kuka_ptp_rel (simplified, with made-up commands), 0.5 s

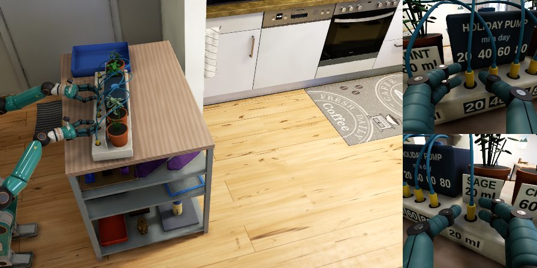R joints 52 23 -44 103 -23 -46 143, 612 40 85, 91 40 -13, 42 -90 11, 25, tips 0 -22 145, 12 21 146, -12 21 147. L joints 24 21 7 113 -151 33 -102, 612 271 85, 97 -21 -11, -22 -97 -11, 25, tips 0 22 146, 12 -21 146, -12 -20 147. Torso joints 431. Base. Camera 870 -1309 1293, 14 70 -70, 99 -17 2

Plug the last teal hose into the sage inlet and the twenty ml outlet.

R: PTP_REL {A1 3.37, A2 7.32, A3 1.24, A4 21.39, A5 17.52, A6 -23.55, A7 -7.32}
R: GRIP(25.7)
L: PTP_REL {A1 -2.25, A2 4.08, A3 7.14, A4 19.37, A5 1.69, A6 25.88, A7 8.11}
